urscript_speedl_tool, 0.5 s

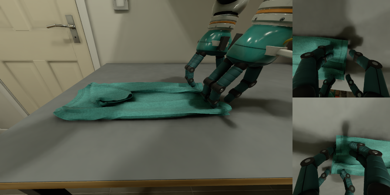R 187 129 207, -9 99 11, -96 -6 -26, 40, tips 0 -29 146, 12 28 147, -12 28 147. L 186 131 315, -8 100 -4, 100 8 0, 39, tips 0 29 145, 12 -27 147, -12 -28 147. Base. Head 0 32. Camera 162, 0 52 85, 100 0 0

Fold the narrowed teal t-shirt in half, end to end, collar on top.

speedl(in_tool([0.001, 0.000, 0.006, 0.00, 0.00, 0.00]), a=5) # right
rq_move(174) # right
set_thumb([0.000, 0.000, 0.000]) # right
set_index([0.000, 0.000, 0.000]) # right
set_middle([0.000, 0.000, 0.000]) # right
speedl(in_tool([-0.001, 0.001, 0.008, 0.00, 0.00, 0.00]), a=5) # left
rq_move(176) # left
set_thumb([0.000, 0.000, 0.000]) # left
set_index([0.000, 0.000, 0.000]) # left
set_middle([0.000, 0.000, 0.000]) # left
set_base([0.000, 0.000, 0.000])
set_head([0.00, 0.00])
